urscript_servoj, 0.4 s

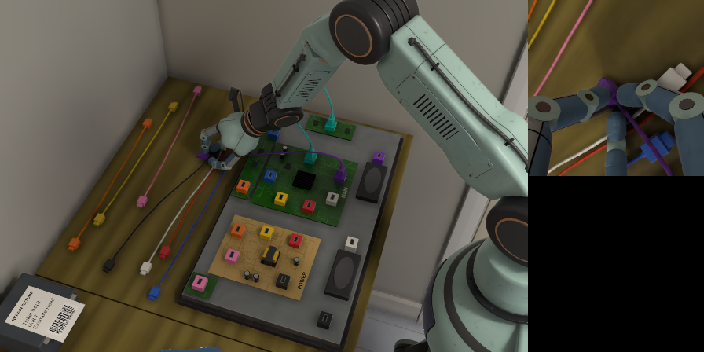R joints 25 51 98 -59 -21 -150, 609 -217 842, 63 2 -77, -76 -16 -63, 14, tips 0 -15 147, 13 2 144, -15 9 146. Torso joints 306. Base. Camera 187 667 1907, 21 -61 -76, -95 -33 0
servoj([0.4349, 0.8898, 1.7182, -1.0383, -0.3689, -2.6170])
rq_move(230)
set_thumb([0.000, -0.015, 0.147])
set_index([0.013, 0.002, 0.144])
set_middle([-0.015, 0.009, 0.146])
set_torso([0.306])
set_base([0.000, 0.000, 0.0000])

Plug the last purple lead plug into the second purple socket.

servoj([0.4336, 0.9072, 1.7082, -1.0270, -0.3720, -2.6263])
rq_move(249)
set_thumb([0.000, -0.006, 0.147])
set_index([0.009, 0.005, 0.147])
set_middle([-0.009, 0.005, 0.147])
set_base([0.000, 0.000, 0.0001])
